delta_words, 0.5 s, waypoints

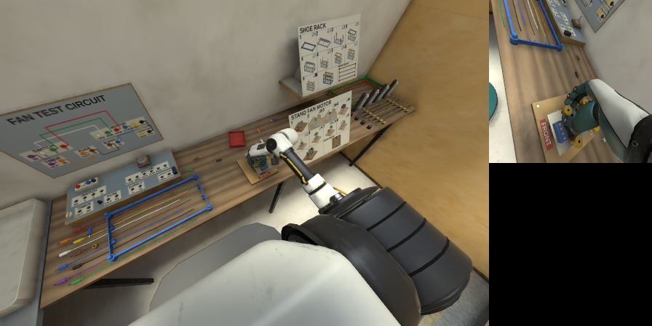R 57 656 454, 1 100 -1, -95 1 31, 20, tips 15 29 124, 24 64 125, 6 65 125, -10 42 58, -22 41 53. Base. Head -29 55. Camera 1553, 0 82 57, 100 0 0

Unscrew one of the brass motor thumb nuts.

R left 2 down 2 cw 48 open 3t500499500i500502500m500500500r500500505l501498505 B500500500
